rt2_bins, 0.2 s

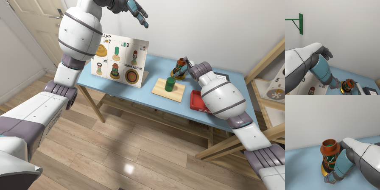R 915 -64 45, 31 54 -78, 89 -45 5, 96, tips 21 -1 153, 33 116 155, 9 116 155. L 850 194 372, 23 -73 -64, -95 -31 0, 99, tips 21 2 153, 30 -118 155, 6 -118 154. Base. Camera 214 21 569, 60 18 -78, 28 -96 0

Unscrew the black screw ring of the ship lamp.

0 128 128 128 128 127 63 49 128 128 128 128 128 128 128 128 128 128 128 128 128 128 128 43 128 128 128 128 128 128 128 128 128 128 128 128
